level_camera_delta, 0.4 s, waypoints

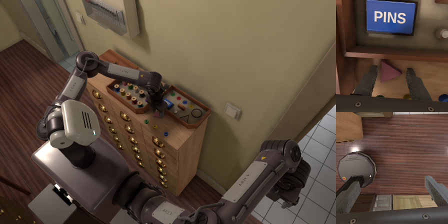R 317 808 212, 0 100 0, 80 0 -59, 110. L -80 1061 718, 0 100 0, 74 0 -67, 49. Base. Camera 1087, -2 83 56, 100 2 0

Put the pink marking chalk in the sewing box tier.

R500500500 L500507500500499500500 B500500500
